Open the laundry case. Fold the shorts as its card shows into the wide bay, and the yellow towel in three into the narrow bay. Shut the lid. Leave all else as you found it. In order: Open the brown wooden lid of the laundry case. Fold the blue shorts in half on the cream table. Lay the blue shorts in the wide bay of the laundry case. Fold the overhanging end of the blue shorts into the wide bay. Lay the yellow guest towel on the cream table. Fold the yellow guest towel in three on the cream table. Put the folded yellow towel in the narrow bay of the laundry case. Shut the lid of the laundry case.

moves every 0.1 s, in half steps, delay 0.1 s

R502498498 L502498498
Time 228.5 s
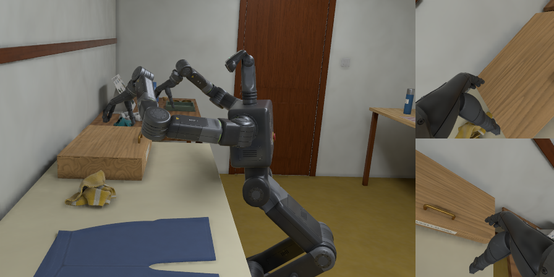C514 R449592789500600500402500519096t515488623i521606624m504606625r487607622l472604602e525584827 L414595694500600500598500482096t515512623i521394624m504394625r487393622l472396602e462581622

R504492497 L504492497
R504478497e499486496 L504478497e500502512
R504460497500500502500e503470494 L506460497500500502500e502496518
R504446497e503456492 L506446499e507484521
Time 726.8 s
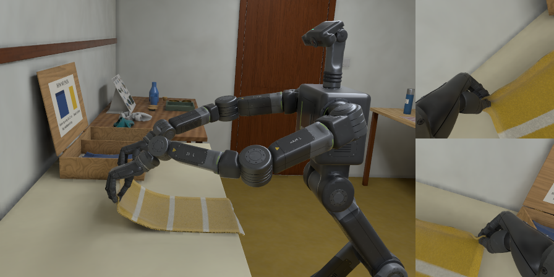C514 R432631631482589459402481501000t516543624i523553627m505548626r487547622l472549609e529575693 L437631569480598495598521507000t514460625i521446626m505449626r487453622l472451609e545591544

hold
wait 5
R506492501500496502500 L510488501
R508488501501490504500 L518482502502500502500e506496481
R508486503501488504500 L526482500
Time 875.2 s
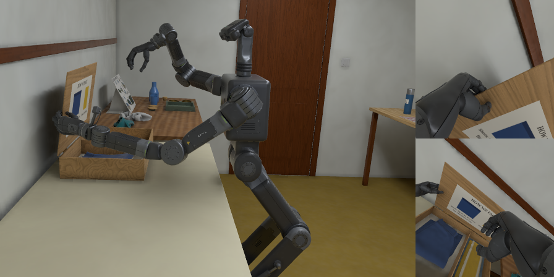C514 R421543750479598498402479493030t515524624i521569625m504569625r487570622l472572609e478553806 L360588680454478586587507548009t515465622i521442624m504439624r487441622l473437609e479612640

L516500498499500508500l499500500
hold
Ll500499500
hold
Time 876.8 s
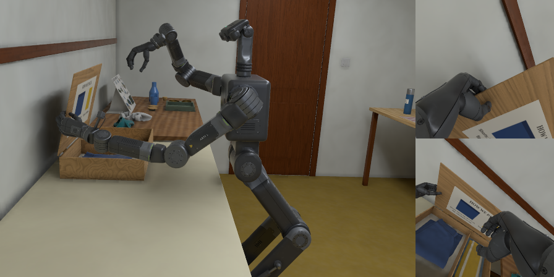C514 R421543751479598498402479493030t515524624i521569625m504569625r487570622l472572609e478553806 L363589680456474586586515548008t516463622i521442624m504439624r487441622l473436609e482615644

L520500497500500512500
L520502499500500512500
L518504500500500512500e509508507
L518504500499500510500e506506501
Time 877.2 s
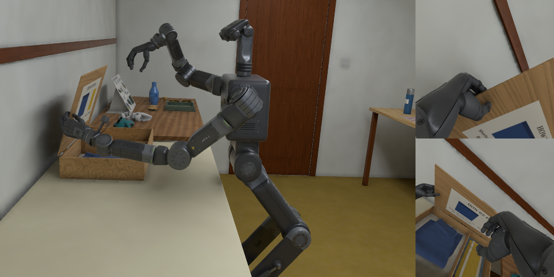C514 R421543751479598498402479493030t515524624i521569625m504569625r487570622l472572609e478553806 L367589680459471586585523548009t515464622i521442624m504439624r487441622l473436609e484616646

L518504498499500510500e506506503
L518504498500500512500e507506507
R502498498 L518504500500500512500e505504505
L518504500500500512500e504504503
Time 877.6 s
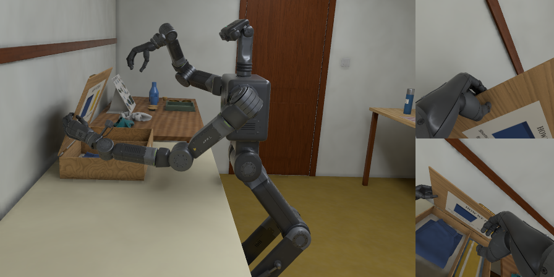C514 R421543751479598498402479493030t515524624i521569625m504569625r487570622l472572609e478553806 L370591680461469587583529548010t515465623i521442624m504439624r487441622l473436609e485618646

L518504500500500512500e504502501
L516506500500500512500t501498500e502504502
L516506500500500512500e502502500
L516506500501500510500e502502500
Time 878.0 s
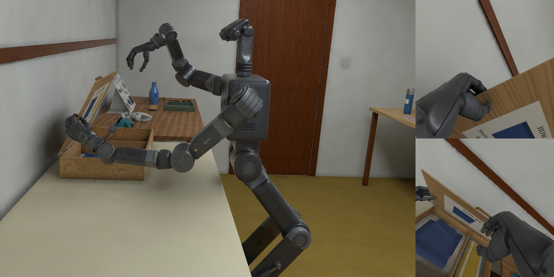C514 R421543751479598498402479493030t515524624i521569625m504569625r487570622l472572609e478553806 L374592681464466587580537548010t515465623i521442624m504439624r487441622l473436609e486619647

L516504500499500510500e502500500
L516506500500500512500t500497499
L516506500500500512500
L516506498500500512500e497500494
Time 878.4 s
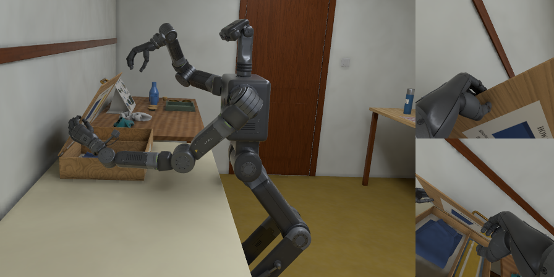C514 R421543751479598498402479493030t515524624i521569625m504569625r487570622l472572609e478553806 L377594681466464587577543548009t516465623i521442624m504439624r487441622l473436609e487619647

hold
L504498497
Lt500496499
hold
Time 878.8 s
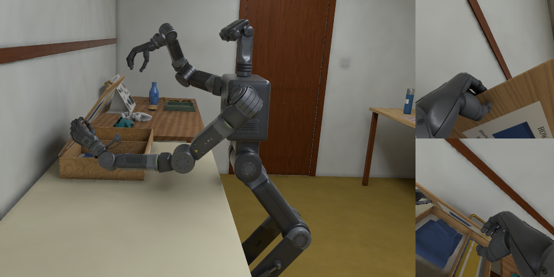C514 R421543751479598498402479493030t515524624i521569625m504569625r487570622l472572609e478553806 L378595681468463587575546548010t516465623i521442624m504439624r487441622l473436609e487619646

hold
R481496496501500496500
R459492495501500490500
R447490493500500488500 Lt501495499
R447490493500500488500
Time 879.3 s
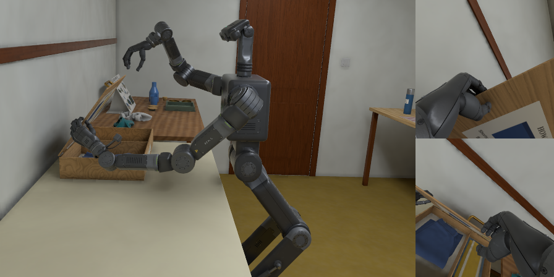C514 R414542750485599498401485493030t515524624i521569625m504569625r487570622l472572609e474552802 L378595681468463587575546548010t515465623i521442624m504439624r487441622l473436609e487619646

R449490495502500488500
R451492495502500488500
R451496495503502490500 Lt500495498
R451502495501502490500 Lt500495498
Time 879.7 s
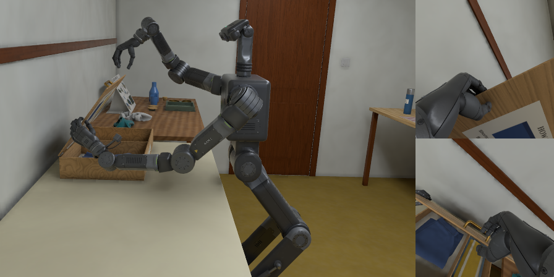C514 R404541749494600500400494493030t515524624i521569625m504569625r487570622l472572609e468548794 L378595681468463587575546548009t516465623i521442624m504439624r487441622l473436609e487619646

R453510496501500490500
R453516496501500490500
R453520496501500490500
R453520494500500488500
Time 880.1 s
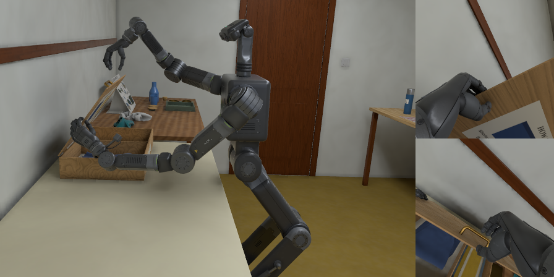C514 R394544749503600500400503493030t515524624i521569625m504569625r487570622l472572609e464546786 L378595681468463587575546548009t516465622i521442624m504439624r487441622l473436609e487619646

R453520494502500488500 Lt500495498
R457518496503500490500
R473510498
Lt500494499
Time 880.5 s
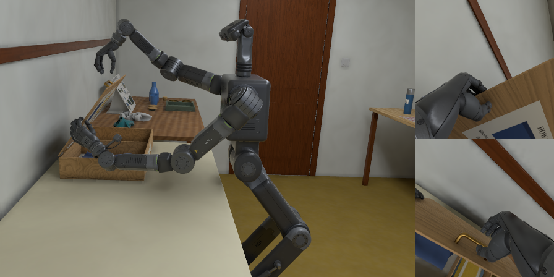C514 R385549749511599501401511493030t515524624i521569625m504569625r487570622l472572609e461543778 L378595681468463587575546548009t516465622i521442624m504439624r487441622l473436609e487620646

hold
R504498497500500500500
hold
hold
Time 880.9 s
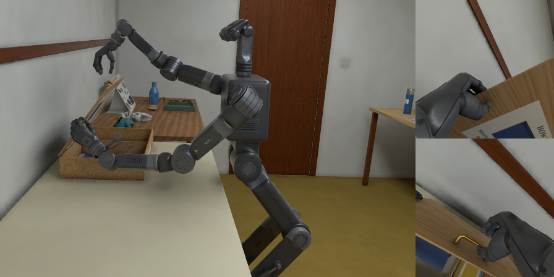C514 R385549749511599501401511493030t515524624i521569625m504569625r487570622l472572609e461543778 L378595681468463587575546548008t515464623i521442624m504439624r487441622l473436609e487620646

R504498497
R504504497 Lt500495498
R504508497
R504510497
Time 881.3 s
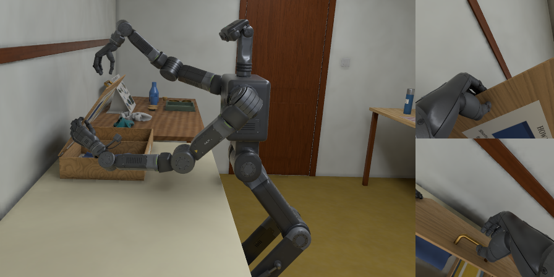C514 R385550749511599501401511493030t515524624i521569625m504569625r487570622l472572609e461544779 L378595681468463587575546548008t515464622i521442624m504439624r487441622l473436609e487620646

R506508497
R506508497
R504510497
R502510498
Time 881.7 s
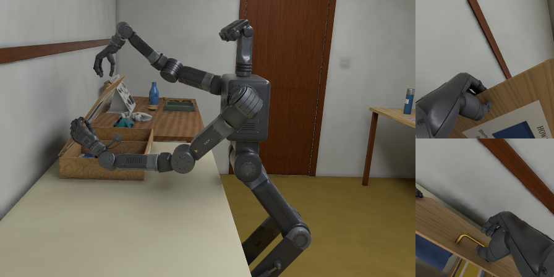C514 R386552749511599501401511493030t515524624i521569625m504569625r487570622l472572609e461546780 L378595681468463587575546548008t515464622i521442624m504439624r487441622l473436609e487620646

R504510497
R504508497 Lt500496498
R504510497
R504510497e503504508
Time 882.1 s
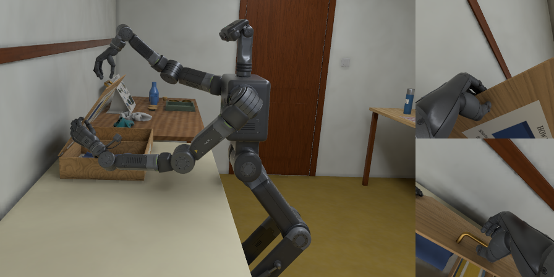C514 R386555749511599501401511493030t515524624i521569625m504569625r487570622l472572609e461548781 L378595681468463587575546548008t515464622i521442624m504439624r487441622l473436609e487620646

R504510497
R504508497 Lt501496499
R504510497
R504508497
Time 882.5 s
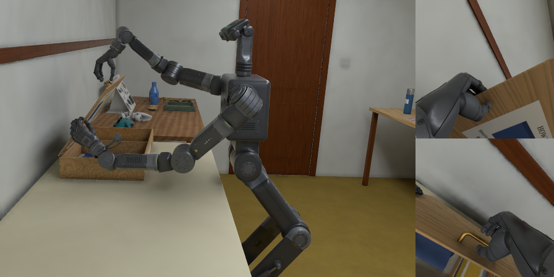C514 R386557749511599501401511493030t515524624i521569625m504569625r487570622l472572609e462549782 L378595681468463587575546548009t516464622i521442624m504439624r487441622l473436609e487619646

R504508497
R506508497 Lt500495499
R504508497
R504508497
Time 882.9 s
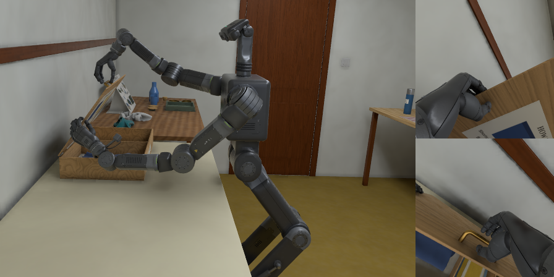C514 R386560748511599501401511493030t515524624i521569625m504569625r487570622l472572609e462551783 L378595681468463587575546548009t515464622i521442624m504439624r487441622l473436609e487619646

R504510497
R504510497 Lt501495499
hold
hold
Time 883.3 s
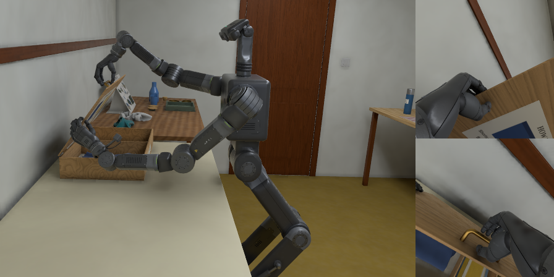C514 R386562748511599501401511493030t515524624i521569625m504569625r487570622l472572609e462553784 L378595681468463587575546548009t516464623i521442624m504439624r487441622l473436609e487619646

L502496498
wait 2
Rt500505500i500495500m500495500r500494500l500495500
hold
Ri500495500m500495500r500494500l500495500
Rt500504500i500495500m500495500r500494500l500495500
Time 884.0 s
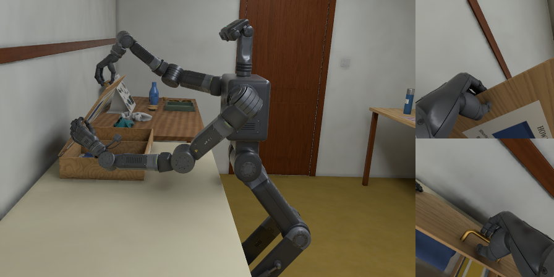C514 R386562748511599501401511493021t515529624i521565625m504565625r487565622l472567609e462553784 L378595681468463587575546548008t516464623i521442624m504439624r487441622l473436609e487619646

Ri500495500m500495500r500494500l500495500 Lt500496499
Rt500503500i500494500m500495500r500494500l500495500
Rt500504500i500494500m500495500r500494500l500495500
Rt500504500i500494500m500495500r500499499l500495500
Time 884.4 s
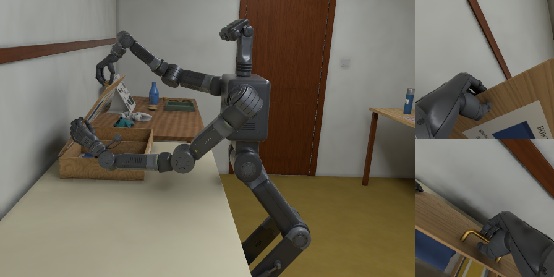C514 R386562748511599501401511493012t515532624i521559626m504559625r487559622l472561609e462553784 L378595681468463587575546548009t516464623i521442624m504439624r487441622l473436609e487619646

Rt500504500i500494500m500495500l500495500
Rt500504500i500499499m500497500l500494500 Lt500495498
Rt500504499i499496498m500498499r500499500l500494500
Rt501513495i499491496m501496497
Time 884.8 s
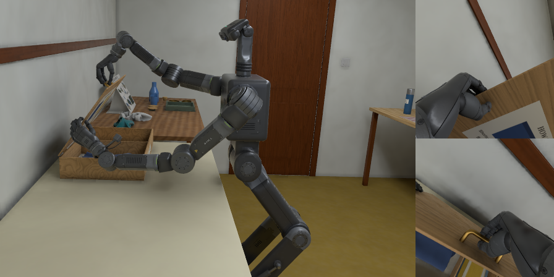C514 R386562748511599501401511493006t515535625i521556626m504556626r487558621l472555609e462553784 L378595681468463587575546548009t515465623i521442624m504439624r487441622l473436609e487619646

Rt502521491i499486495m501493496r501498499
Rt502523490i499485494m501493496r501496499l501498499
Rm500493497l501497499
Rr500497499
Rr500497499
Rl502497499
hold
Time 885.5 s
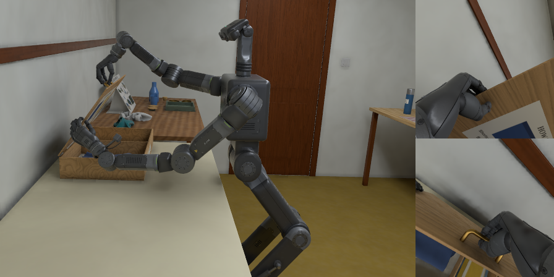C514 R386562748511599501401511492002t516538624i521554625m504555625r487557621l472553610e462553784 L378595681468463587575546548009t516464623i521442624m504439624r487441622l473436609e487619646

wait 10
Lt500495499
hold
hold
hold
hold
L501496496t500501499i500494500m500495500r500495500l500495500
L501496494t499508500i500489501m500491501r500487500l500490500
L501496494t499511501i500489501e496500486
L503496494t499512501i500492501m500495501
Lt500507502
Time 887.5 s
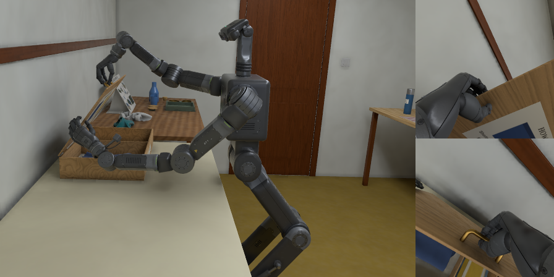C514 R386562748511599501401511492002t516537624i521554625m504555625r487557621l472552610e462553784 L378595680468463587575546548027t515473623i521432625m504431625r487429622l473427609e487620644

Lm500498500
Lm500499500
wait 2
Ri499487495m501495497r500496498
hold
L506498497
hold
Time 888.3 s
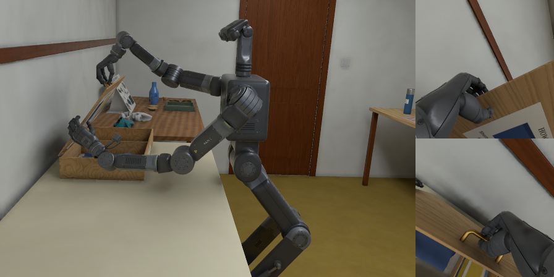C514 R386562748511599501401511492002t516537624i521554625m505555625r487556621l472552609e462553784 L378595680468463587575546548034t515478625i521429625m504429625r487428622l473426609e487620644

hold
hold
L506496467e498500470
L508496436e500504443
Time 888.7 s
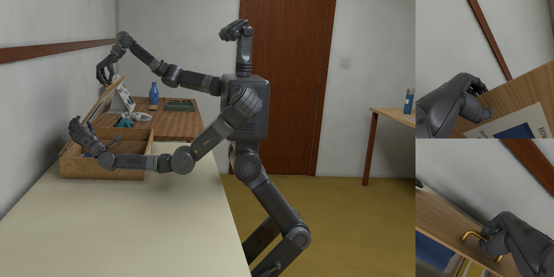C514 R386562748511599501401511492002t516537624i521554625m505555625r487556621l472552609e462553784 L379595678468463587575546548034t515478625i521429625m504429625r487428622l473426609e487620642

L507498420e502506441
L510498424498500500500e505506459
L516496441492500499500e515512464
L526492456482496500500
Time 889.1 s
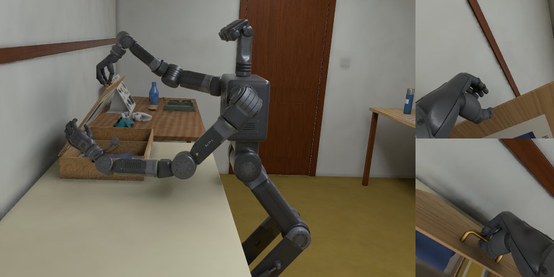C514 R386562748511599501401511492002t516537624i521554625m505555625r487556621l472552609e462553785 L380595663467465588575547546034t515478625i521429625m504429625r487428622l473426609e490623632

L532492465476494499500
L534492467474494500500
L534494469474496500500
L534494471474496500500
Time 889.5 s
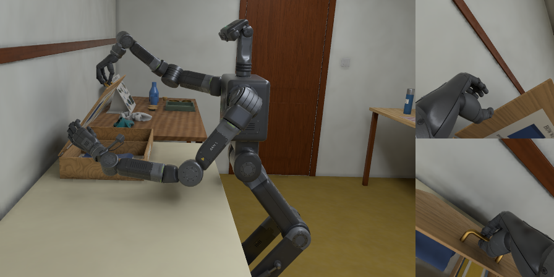C514 R386562748511599501401511492002t516537624i521554625m505555625r487556621l472552610e462553785 L386595657464482591574555540034t515478625i521429625m504429625r487428622l473426609e497626620

Rt501522491m500495498l503497499 L532490471476494499500
L532492471474494500500
L532492469474496500500
L532494469474496500500
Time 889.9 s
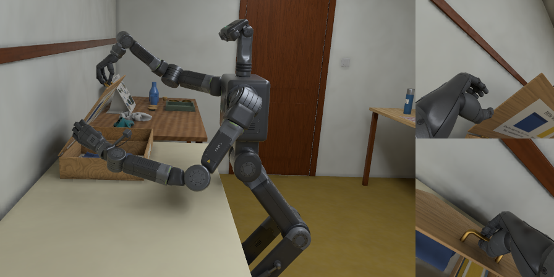C514 R386562748511599501401511492002t515537624i521554626m505555625r487557621l472552610e462553784 L392594651460500592573561532034t515478625i521429625m504429625r487428622l473426609e504626606

L532492471474494500500
L535492473474494500500
L535492473476496499500
L533492473476496499500
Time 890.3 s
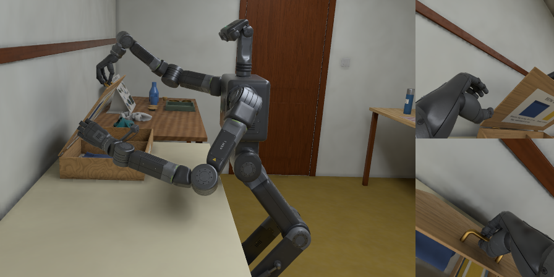C514 R386562748511599501401511492002t515537624i521554626m505555625r487557621l472552610e462553784 L399594646456517588572565523034t515478625i521429625m504429625r487428622l473426609e510621592

L532492471474494500500
L532492471474494500500
L533492473474496500500
L533492473474496500500
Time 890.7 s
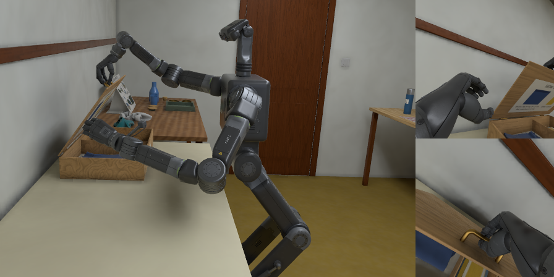C514 R386562748511599501401511492002t515537624i521554626m505555625r487557621l472552610e462553784 L405594640453533582572568513034t515478625i521429625m504429625r487428622l473426609e516610577

L533492473474496500500
L531492474474494500500
L531492474473494498500
L533492475473494498500
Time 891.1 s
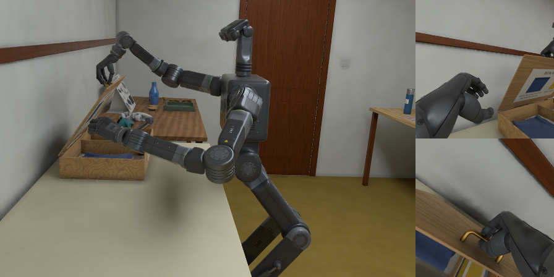C514 R386562748511599501401511492002t515537624i521554626m505555625r487557621l472552610e462553784 L411593634450549572572569503034t515478625i521429625m504429625r487428622l473426609e521593565

Ri500488495l501497498 L533494475474496500500
L531494476476496499500
L522496483484498498500
L511496490
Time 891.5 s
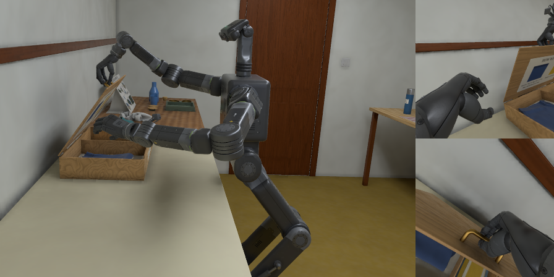C514 R386562748511599501401511492002t515537624i522554625m505554625r487556621l472553609e462553784 L416592629449560562573568494034t515478625i521429625m504429625r487428622l473426609e525574558

hold
L502500500500500500500
Rt502522491i498489496l502497499
hold
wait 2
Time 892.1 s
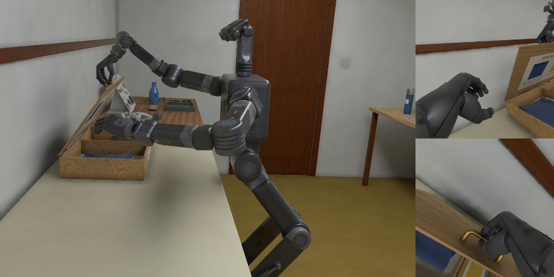C514 R386562748511599501401511492002t515537624i522554626m505555625r487557621l472553609e462553784 L416593629449560561573568494034t515478625i521429625m504429625r487428622l473426609e525574557

L502498502
hold
L502496502
hold
hold
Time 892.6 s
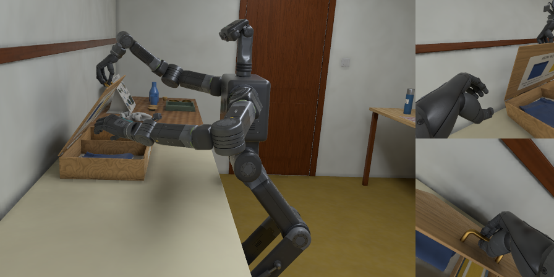C514 R386562748511599501401511492002t515537624i522554626m505555625r487557621l472553609e462553784 L416593629449560561573568494034t515478625i521429625m504429625r487428622l473426609e524574557

L502498500
R508496499498502502500
R520502499499502504500
R528508500499502506500
R533512502499502508500
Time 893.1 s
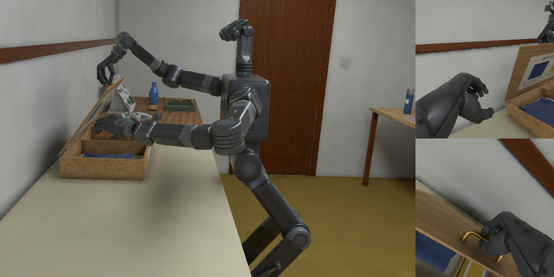C514 R388563748509600501401509492002t515537624i522554626m505555625r487557621l472553609e464555788 L416593629449560561573568494034t515478625i521429625m504429625r487428622l473426609e524574558

R532512500499502508500t503521491i499488495m499496498r501496498
R532512500499502506500
R530512500499502506500
R530512500499502506500
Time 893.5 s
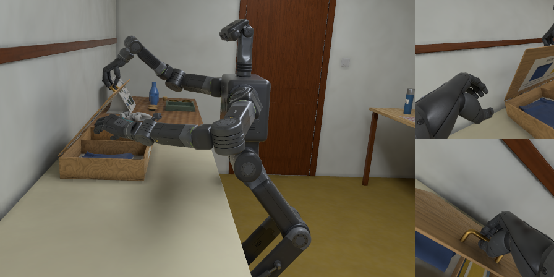C514 R394567749503600500400503493002t515537624i522554626m503554625r487556621l472552609e468560794 L416593629449560561573568494034t515478625i521429625m504429625r487428622l473426609e524574558

R530512500499502506500
R530514500499500506500
R528514500499500506500e524512529
R528514500499502506500
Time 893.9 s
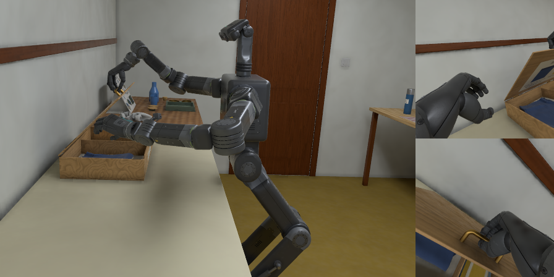C514 R399571749498600500400498493002t515537624i522553626m503554625r487556621l472552609e472564800 L416593629449560561573568494034t515478625i521429625m504429625r487428622l473426609e524574557

R528516498499502506500
R528516498497502506500
R526516498497500508500
R526516498499500508500
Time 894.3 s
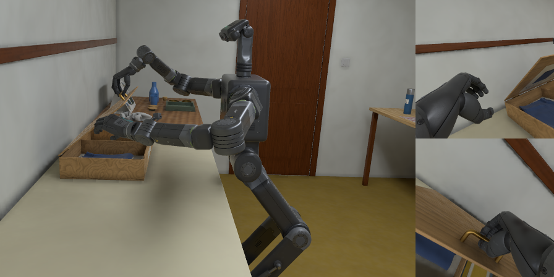C514 R404575750493600499400493493002t515537624i522553626m503554625r487556621l472552609e477567805 L416593630449560561573568494034t515478625i521429625m504429625r487428622l473426609e524574557

R522512499
R514504498498502502500
hold
hold
